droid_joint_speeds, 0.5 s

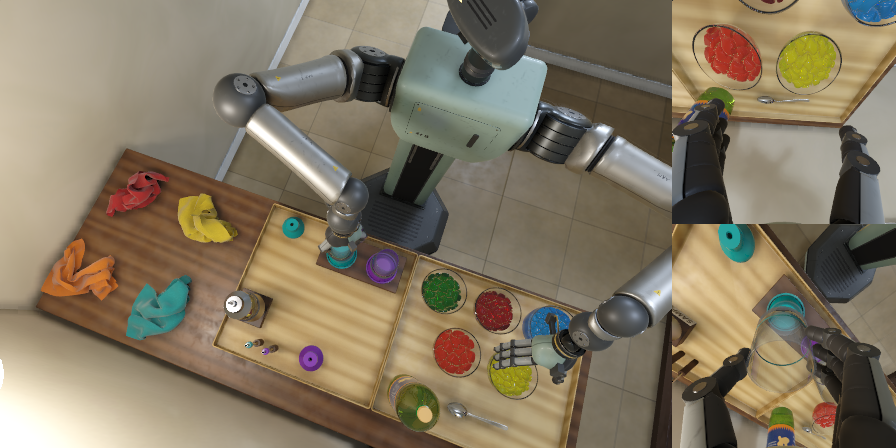R joints 123 36 -117 125 -70 18 35, 437 -159 227, 1 -1 -100, -77 63 -2, 67, tips 0 -45 145, 23 32 146, 0 39 146, -23 34 147. L joints 127 66 -124 110 -67 -3 41, 581 393 251, 42 0 -91, 0 100 0, 126, tips 0 76 145, 23 -74 147, 0 -74 147, -23 -74 147. Torso joints 809. Base. Camera 652 -85 1232, -25 -10 -96, -36 93 -1

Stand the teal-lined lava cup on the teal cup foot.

[-0.03, -0.01, 0.00, 0.01, 0.02, -0.03, 0.02, 0.59, 0.000, 0.000, 0.000, 0.000, 0.000, 0.000, 0.000, 0.000, 0.000, 0.000, 0.000, 0.000, 0.00, 0.01, 0.00, 0.00, 0.00, 0.00, 0.00, 0.00, 0.000, 0.000, 0.000, 0.000, 0.000, 0.000, 0.000, 0.000, 0.000, 0.000, 0.000, 0.000, 0.000, 0.000, 0.000, 0.000]
